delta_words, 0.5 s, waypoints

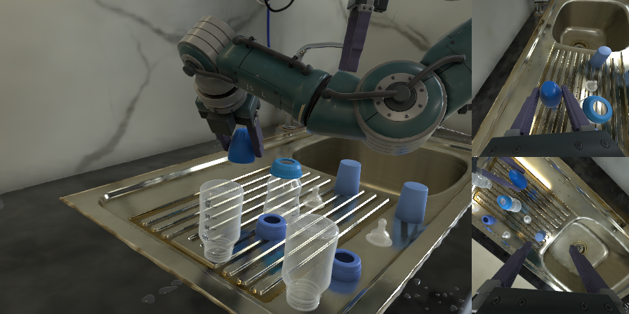R 211 71 755, -10 99 -8, 10 9 99, 80. L 25 206 641, 24 73 64, 93 1 -36, 45. Camera 297, 2 33 94, 100 -6 0

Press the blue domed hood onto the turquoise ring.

R tipaway 0 L right 16 up 33 near 15 ccw 16 close 3
